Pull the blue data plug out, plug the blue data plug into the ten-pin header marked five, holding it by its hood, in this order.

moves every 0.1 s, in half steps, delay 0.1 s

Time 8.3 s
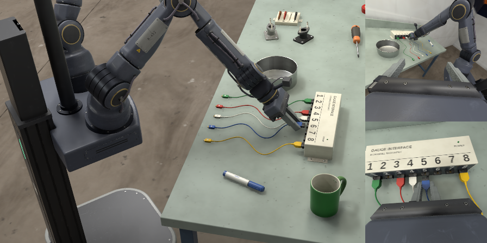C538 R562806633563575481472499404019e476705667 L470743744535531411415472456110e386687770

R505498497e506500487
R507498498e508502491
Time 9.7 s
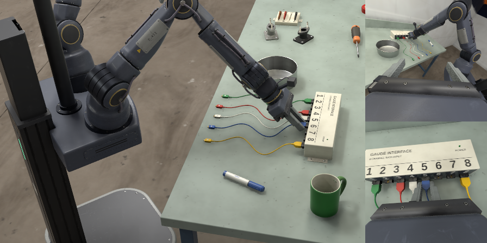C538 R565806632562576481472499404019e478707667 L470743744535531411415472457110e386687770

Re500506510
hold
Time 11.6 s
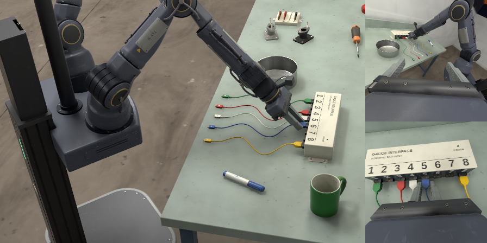C538 R564804632563575481472499404022e476705667 L470743744535531411415472457110e386687770

R450436513
R447426514
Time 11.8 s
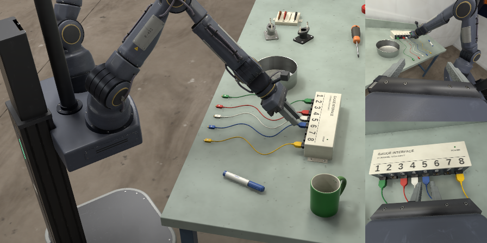C538 R560799634563575481472499404022e471701668 L470743744535531411415472457110e386687770

R454432511
R465448508
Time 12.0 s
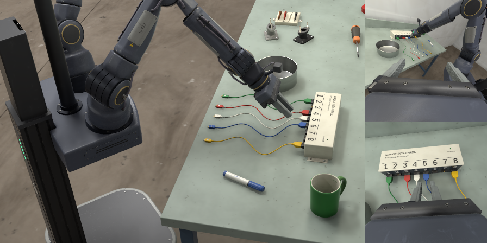C538 R554792635563575481472500404022e464697672 L470743744535531411415472457110e386687770

R482470503
hold
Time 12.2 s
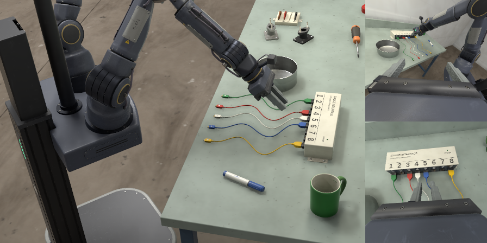C538 R551786636563575481472500404022e458695676 L470743744535531411415472457110e386687770

hold
hold
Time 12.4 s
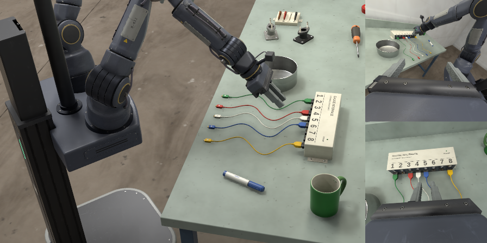C538 R550785637563575481472499404022e457695678 L470743744535531411415472457110e386687770

hold
hold
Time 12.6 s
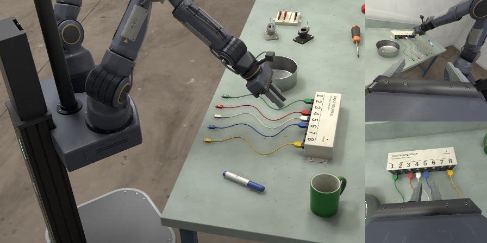C538 R550785636563575481472499404022e457695678 L470743744535531411415472457110e386687770

hold
hold
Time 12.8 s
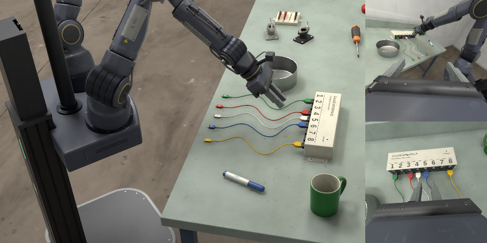C538 R550785636563575481472499404022e457695678 L470743744535531411415472457110e386687770

hold
hold
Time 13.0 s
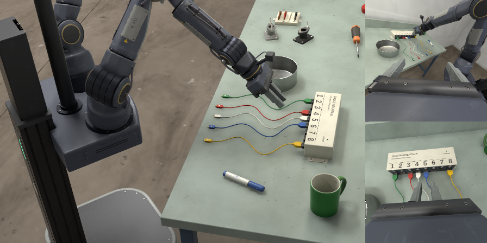C538 R550785636563575481472499404022e457695678 L470743744535531411415472456110e386687770

hold
hold
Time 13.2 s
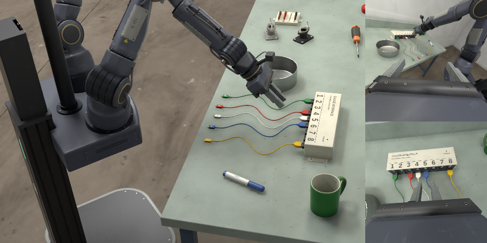C538 R550785636563575481472499404022e457695678 L470743744535531411415472457110e386687770

done
